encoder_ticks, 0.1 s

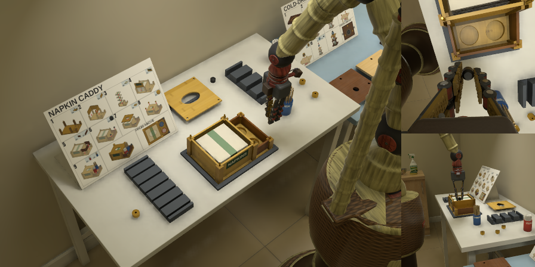R joints -22 9 26 119 -1 25 -75, 422 160 147, 2 0 -100, 99 15 2, 20. Torso joints 287. Base. Camera -622 863 1447, 61 -25 -75, -38 -92 0
1793,2146,2347,3401,2036,2334,1194,20,287,0,0,2048

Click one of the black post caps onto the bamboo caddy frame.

1765,2161,2379,3416,2046,2276,1190,0,287,0,0,2048
